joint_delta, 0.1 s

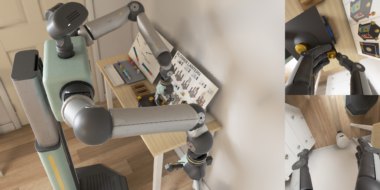R joints -5 127 -3 105 -70 33 22, 413 -531 354, 0 0 -100, 0 100 0, 126, tips 0 -75 145, 23 74 147, 0 74 147, -23 74 147. L joints 111 13 -130 99 -53 16 -24, 516 79 150, -2 1 -100, 95 -30 -2, 19, tips 0 17 144, 23 -12 145, 0 -20 147, -23 -14 145. Torso joints 759. Base. Camera 136 -968 1209, 18 72 -67, 97 -24 0

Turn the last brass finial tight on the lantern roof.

R501500500501500500500500 L522481469507531511215485t500492497i500500500m500510497r500500500 B500500500
